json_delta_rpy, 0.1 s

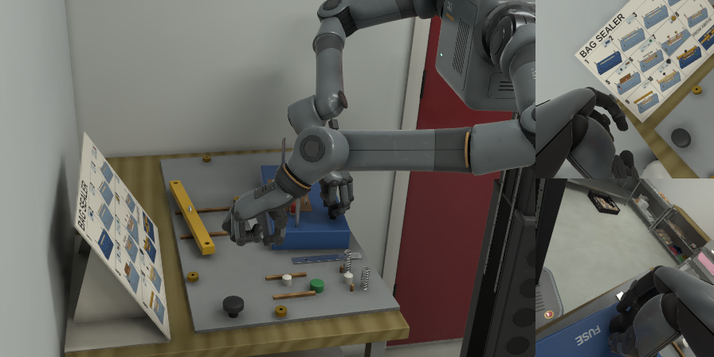R 368 37 96, 2 0 -100, -57 82 -1, 28, tips 17 25 124, 26 69 125, 6 69 124, -13 40 66. L 560 402 208, -1 0 -100, -100 0 1, 14, tips 17 -25 107, 26 -67 109, 6 -43 75, -13 -40 66. Base. Camera 591 1430 840, -4 -90 -44, -100 3 3

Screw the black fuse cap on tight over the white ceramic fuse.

{"right": {"position": {"x": 0.4, "y": 0.2, "z": 0.4}, "rotation": {"roll": 0.1, "pitch": 0.0, "yaw": 11.5}}, "left": {"grip": 0.14}}
